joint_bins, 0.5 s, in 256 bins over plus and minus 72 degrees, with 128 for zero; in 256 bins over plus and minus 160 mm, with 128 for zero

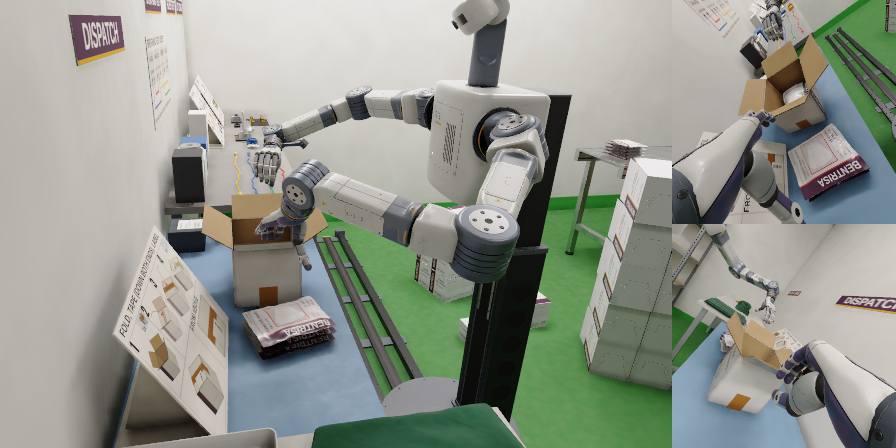R joints 78 70 -101 70 -7 71 71, 532 -361 233, 15 58 -80, 19 78 60, 16, tips 15 31 124, 21 62 126, 4 62 125, -12 63 122, -28 65 109. L joints 63 52 -61 99 94 -67 -33, 539 181 236, 0 0 -100, -30 95 0, 96, tips 15 36 106, 21 -129 107, 4 -130 108, -13 -130 104, -30 -123 85. Torso joints 740. Base. Camera 655 1118 702, -21 -90 -38, -98 21 3

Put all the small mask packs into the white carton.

128 128 128 129 128 128 128 42 128 128 128 128 128 128 128 128 128 128 128 128 128 128 128 114 118 118 119 117 147 121 255 128 128 128 128 128 128 128 128 128 128 128 128 128 128 128 128 128 128 128
